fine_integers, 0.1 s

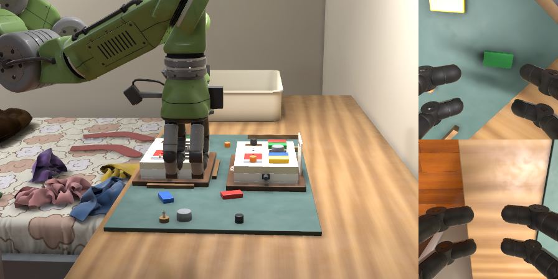R 472 -376 149, 0 0 -100, 4 100 0, 24, tips 18 -20 130, 18 20 130, -18 20 131, -18 -20 131. L 429 306 80, 0 -1 -100, -58 82 -1, 53, tips 18 36 137, 18 -32 131, -18 -32 131, -18 31 131. Base. Camera 544 -1186 430, -5 96 -27, 100 5 -2
47151,-37589,14917,-558,-31391,-21,2354,1844,-1982,13004,1842,1972,13015,-1842,1965,13072,-1842,-1997,13079,42905,30580,8015,9480,-29903,121,5253,1840,3636,13749,1842,-3216,13145,-1842,-3217,13141,-1842,3148,13101,0,0,0

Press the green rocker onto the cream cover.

47151,-37598,14911,-559,-31397,-14,2367,1844,-1994,13007,1842,1979,13008,-1842,1972,13064,-1842,-2005,13072,43135,32340,5528,8550,-30251,20,4949,1840,3353,13306,1842,-3156,13051,-1842,-3157,13046,-1842,3153,13042,13,-2,-2
